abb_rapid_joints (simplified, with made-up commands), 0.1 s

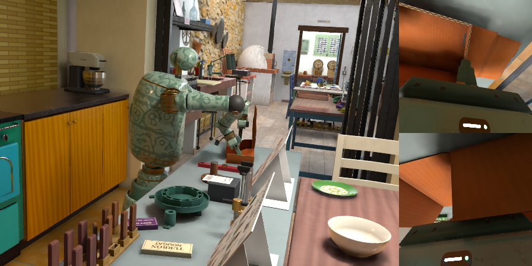R joints 108 12 -122 115 -158 89 -86, 490 -44 800, 55 -5 -83, 6 100 -2, 3. L joints 84 42 -75 106 118 -119 98, 500 196 850, -1 1 -100, 6 100 1, 0. Torso joints 231. Base. Camera 227 -2148 1372, 1 98 -21, 100 0 7
T_ROB_R: MoveAbsJ [108.0,11.6,-122.1,115.2,-158.1,89.5,-85.6], v10, fine, tool0;
T_ROB_R: g_MoveTo 2.7;
T_ROB_L: MoveAbsJ [84.2,42.3,-75.2,105.9,117.7,-119.1,98.0], v10, fine, tool0;
T_ROB_L: g_MoveTo 0.0;
Set_torso [231.2];
Set_base [0.0,0.0,0.0];

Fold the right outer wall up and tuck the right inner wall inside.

T_ROB_R: MoveAbsJ [108.2,10.2,-123.3,114.4,-159.0,90.7,-85.3], v60, fine, tool0;
T_ROB_R: g_MoveTo 29.7;
T_ROB_L: MoveAbsJ [82.1,41.8,-75.0,104.6,115.0,-117.7,96.2], v100, fine, tool0;
